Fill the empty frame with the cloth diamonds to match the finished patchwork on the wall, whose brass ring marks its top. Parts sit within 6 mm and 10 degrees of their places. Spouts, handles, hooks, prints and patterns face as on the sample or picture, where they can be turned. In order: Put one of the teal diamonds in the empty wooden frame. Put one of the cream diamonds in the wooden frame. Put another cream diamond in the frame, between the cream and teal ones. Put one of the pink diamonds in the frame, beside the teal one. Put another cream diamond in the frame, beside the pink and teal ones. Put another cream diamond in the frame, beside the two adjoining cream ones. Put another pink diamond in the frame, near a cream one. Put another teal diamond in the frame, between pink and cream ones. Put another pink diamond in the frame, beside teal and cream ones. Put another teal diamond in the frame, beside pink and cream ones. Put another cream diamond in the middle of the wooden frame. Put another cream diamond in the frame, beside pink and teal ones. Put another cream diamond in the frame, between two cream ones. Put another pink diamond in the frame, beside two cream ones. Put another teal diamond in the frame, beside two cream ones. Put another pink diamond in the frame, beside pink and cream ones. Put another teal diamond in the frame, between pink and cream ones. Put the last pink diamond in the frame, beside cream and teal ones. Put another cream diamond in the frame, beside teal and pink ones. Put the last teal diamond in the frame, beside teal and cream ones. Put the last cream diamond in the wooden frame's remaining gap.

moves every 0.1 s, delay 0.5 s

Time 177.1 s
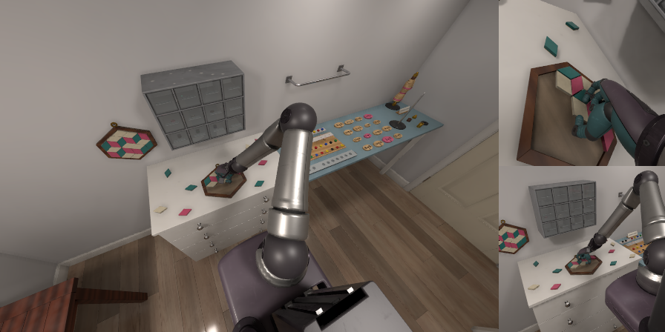C551 R467693379500600500419500559020t517522607i517570608m506544567r490541559l478541553e537569343

R504486500i499502500r500500502
R512481501500499500500i500499500r500500502
R523480503i500498500r500500502
R537484504500498500500i500498500
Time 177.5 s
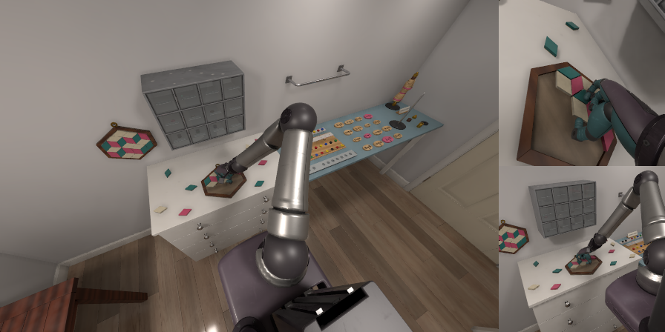C551 R467693379500600500419500559026t516519607i516576608m506544572r490541561l478540557e537569343

R548489506500497500500r500499501
R556495507500497500500r500499501
R560498508500497500500
R561499508e547507481
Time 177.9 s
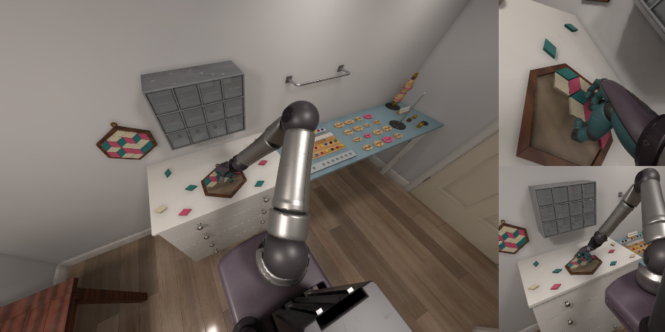C551 R470689379500600500419500559029t516517606i516578607m506544574r490541564l479539559e540565340

R561499508500498500500
R561499508500497500500
R561500508500497500500
R562500508500497500500
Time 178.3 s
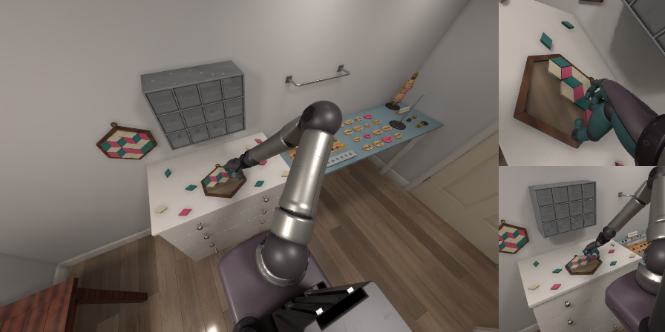C551 R486685381500600500417500556028t516517606i516577607m506544574r490540565l479539559e557565334

R561499508500497500500
R561499508500497500500
R561501508
R561506508500498500500
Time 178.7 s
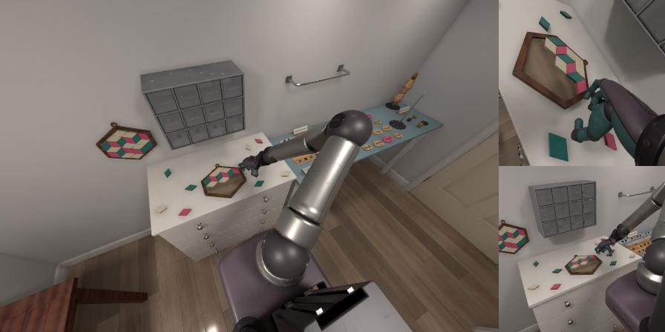C551 R507685384500600500416500554028t516517606i516577607m506544574r490540566l479539559e571567327

R560512508500497500500
R555515507
R547515505500497499500
R535511503
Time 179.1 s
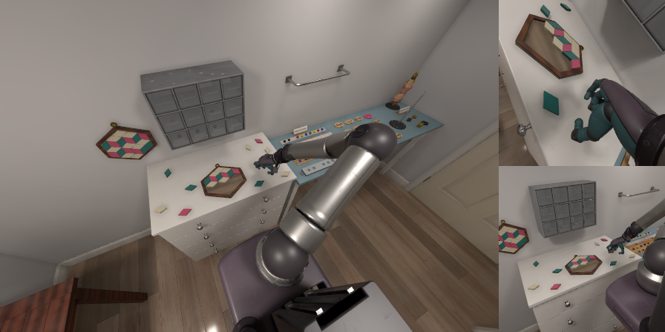C551 R528685388500600500414500550028t516517606i516577607m506544574r490540566l479539559e582571320

R523508502
R512504501
hold
hold
